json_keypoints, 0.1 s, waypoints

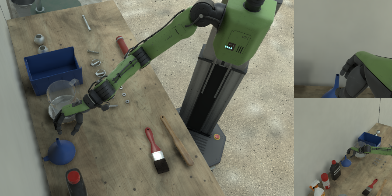R 647 -504 138, 60 -3 -80, 42 -85 34, 34, tips 15 22 124, 21 71 125, 4 72 125, -13 72 122. Camera 1081 -104 1173, -56 -13 -81, -36 93 10
{"arm": {"points": [576.0, -501.2, 234.7, 636.2, -481.4, 129.2, 658.7, -527.3, 147.4], "thumb": [14.7, 22.2, 124.2], "index": [21.0, 71.4, 125.5], "middle": [3.9, 71.6, 125.2], "ring": [-12.8, 72.4, 121.6]}}

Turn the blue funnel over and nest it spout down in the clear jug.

{"arm": {"points": [566.9, -521.2, 220.1, 644.1, -491.8, 129.0, 656.5, -543.0, 138.7], "thumb": [14.7, 22.5, 124.2], "middle": [3.9, 71.1, 125.6], "ring": [-12.7, 71.6, 121.5]}}
